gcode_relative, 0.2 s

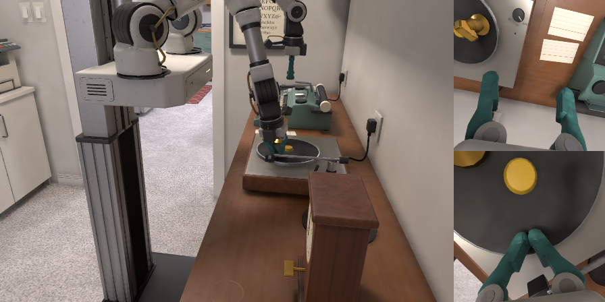R 391 -28 86, 22 13 -97, 95 -26 18, 0. L 413 222 271, 0 0 -100, 0 100 0, 72. Camera 404 -990 502, -16 90 -40, 99 17 0

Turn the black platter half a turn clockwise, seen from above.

T1 G91 G1 X-0.4 Y0.6 Z-1.7
